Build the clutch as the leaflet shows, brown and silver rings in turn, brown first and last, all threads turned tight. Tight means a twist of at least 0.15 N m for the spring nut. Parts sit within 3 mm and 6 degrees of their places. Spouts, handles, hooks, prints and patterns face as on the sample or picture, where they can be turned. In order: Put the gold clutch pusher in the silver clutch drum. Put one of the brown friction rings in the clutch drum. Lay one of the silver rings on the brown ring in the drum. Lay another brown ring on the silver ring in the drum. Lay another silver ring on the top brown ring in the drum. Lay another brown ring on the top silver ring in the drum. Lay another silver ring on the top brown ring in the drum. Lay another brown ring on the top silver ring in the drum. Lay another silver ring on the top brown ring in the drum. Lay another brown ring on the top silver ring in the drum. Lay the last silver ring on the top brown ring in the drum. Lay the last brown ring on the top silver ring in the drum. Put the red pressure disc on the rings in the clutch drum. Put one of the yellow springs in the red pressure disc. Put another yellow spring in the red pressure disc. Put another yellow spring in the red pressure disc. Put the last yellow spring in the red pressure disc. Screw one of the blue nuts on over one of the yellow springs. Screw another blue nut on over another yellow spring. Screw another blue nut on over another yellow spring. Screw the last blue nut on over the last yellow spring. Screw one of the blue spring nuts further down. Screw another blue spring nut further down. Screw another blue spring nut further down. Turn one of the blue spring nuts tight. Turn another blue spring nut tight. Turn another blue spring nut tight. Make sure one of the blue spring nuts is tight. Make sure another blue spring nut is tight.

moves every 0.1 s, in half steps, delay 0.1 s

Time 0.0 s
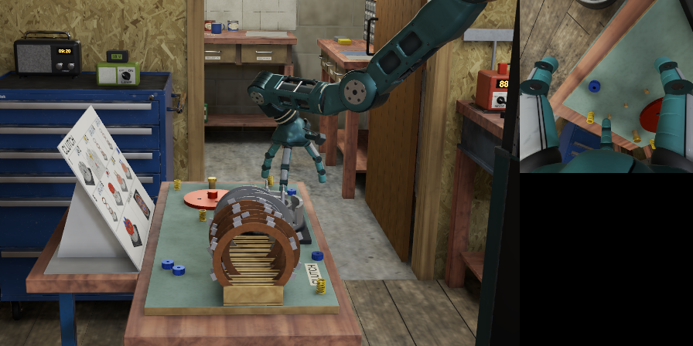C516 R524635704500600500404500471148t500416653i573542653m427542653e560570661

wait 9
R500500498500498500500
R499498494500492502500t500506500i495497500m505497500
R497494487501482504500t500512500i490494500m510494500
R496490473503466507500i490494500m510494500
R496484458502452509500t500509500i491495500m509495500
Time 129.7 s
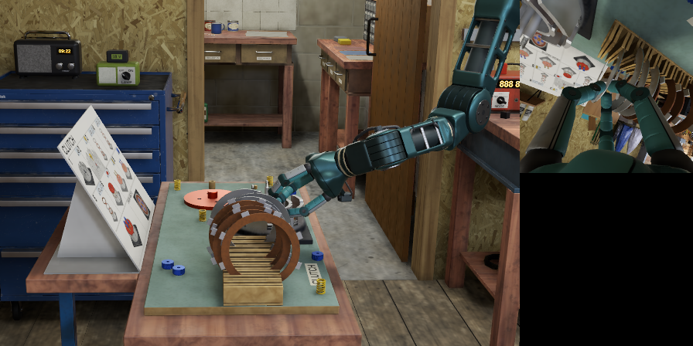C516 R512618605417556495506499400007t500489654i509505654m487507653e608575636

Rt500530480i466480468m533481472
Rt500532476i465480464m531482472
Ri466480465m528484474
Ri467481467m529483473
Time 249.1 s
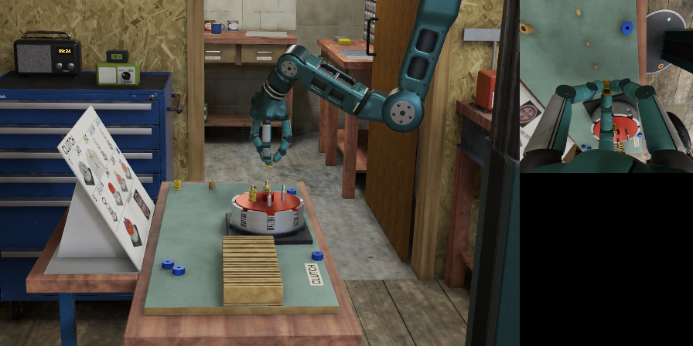C516 R510616689501600501577500437011t500487652i512507653m488507653e583581666

R499468379498478500500
R498470381498478500500
R496472381498480500500
R498482383498480500500
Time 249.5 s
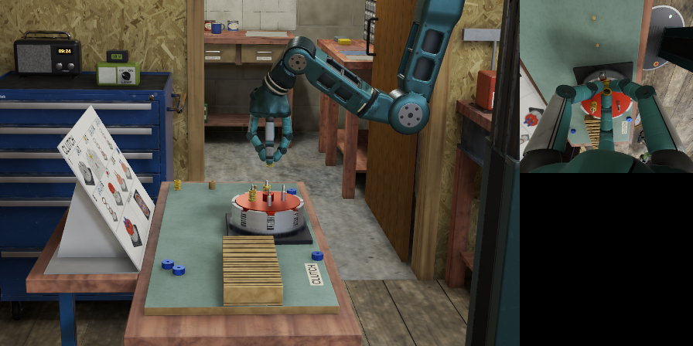C516 R510609664501600501586500450011t500487652i512507653m488507653e583581661

R499492387498480502500
R500508402498482502500
R498518420498486502500
R499520447498490500500
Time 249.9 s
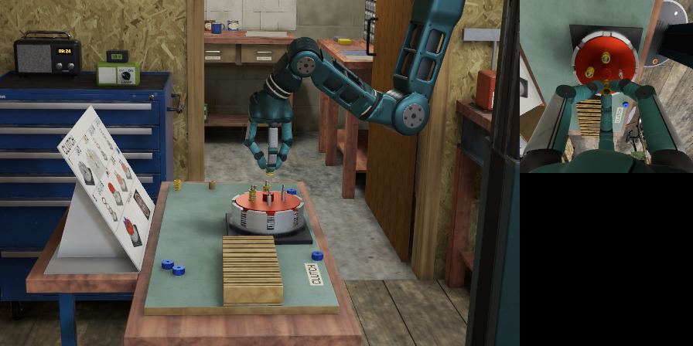C516 R510608642500600501592500462011t500487652i512507653m488507653e581581655

R501518467498494500500
R499510485
hold
hold
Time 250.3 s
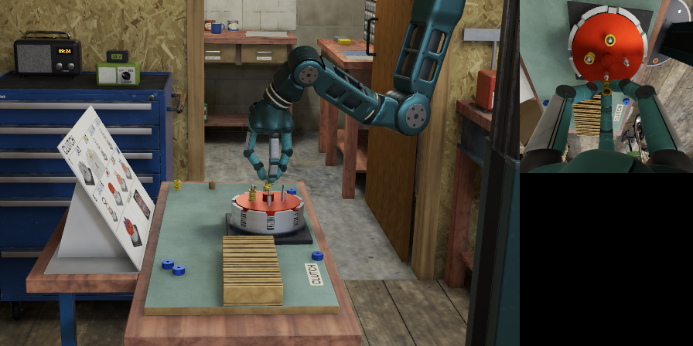C516 R509611636500600500594500465011t500487652i512507653m488507653e581581653

hold
R500504500
R500508500
R502516500
R502524502
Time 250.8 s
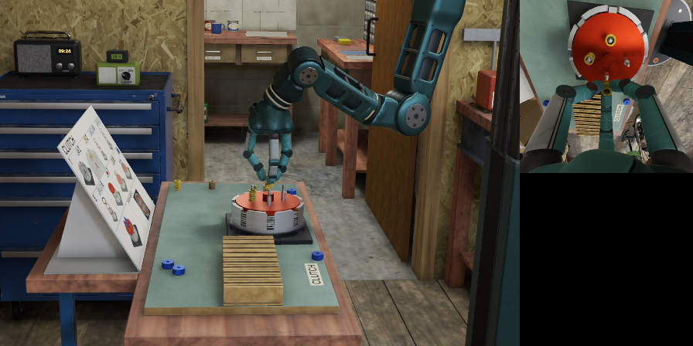C516 R509612636500600500594500465011t500487652i512507653m488507653e581581653

R500530502
R500534500
R500532500
R500526500
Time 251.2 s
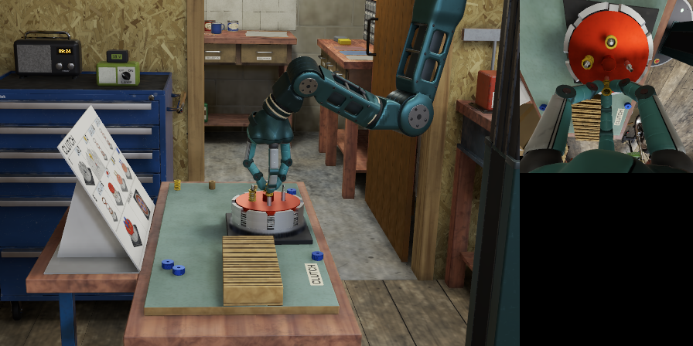C516 R509618636500600500594500465011t500487652i512507653m488507653e583581654

R500516500
R500510500t500507497i490493494m510493494
R500504500t500502499i497498498m504498498
Rt500499500i501500500m499500500
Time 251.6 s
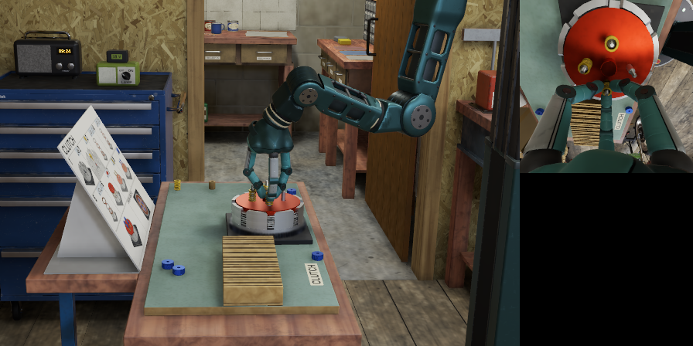C516 R509622636500600500594500465011t500486652i512507653m488507653e584581655

Rt500499500m499501500
Rt500498500i501501500m498501500
Rt500498500i502501500
Rt500495500i504502500m495503500
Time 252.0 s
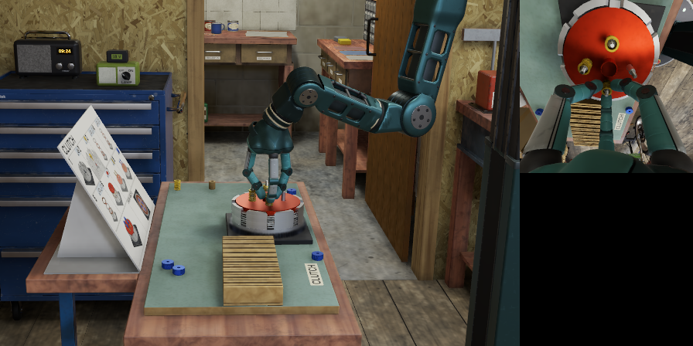C516 R509622636500600500594500465015t500484652i514508653m486508653e584581655

Rt500496500m496502500
hold
hold
hold
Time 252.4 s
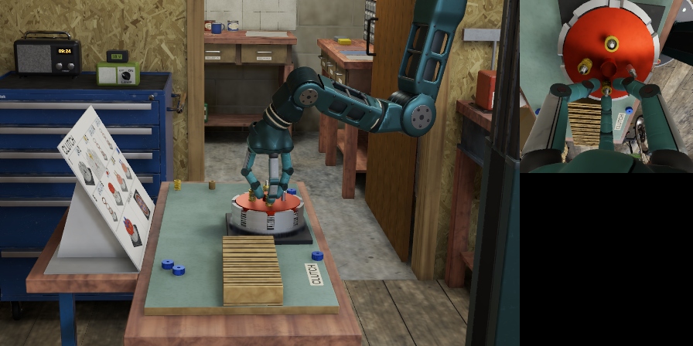C516 R509622636500600500594500465024t500480652i518510653m482510653e584581655

hold
R500498500
R500494500
R500480500
R497466504
R489448514
